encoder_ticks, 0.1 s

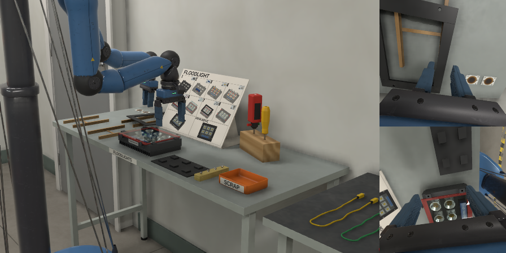R joints -11 -6 111 0 -104 -94, 390 -154 137, 1 0 -100, -97 -26 -1, 94. L joints 26 23 62 -4 -88 -13, 509 441 76, -6 4 -100, -21 98 6, 36. Torso joints 816. Base. Camera -240 -1707 557, 40 88 -26, 91 -41 0
1919,1975,3313,2046,861,982,94,2342,2313,2756,2003,1051,1897,36,816,0,0,2048

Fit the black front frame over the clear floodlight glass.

1919,1976,3311,2045,861,983,94,2343,2321,2718,2003,1081,1898,36,816,0,0,2048
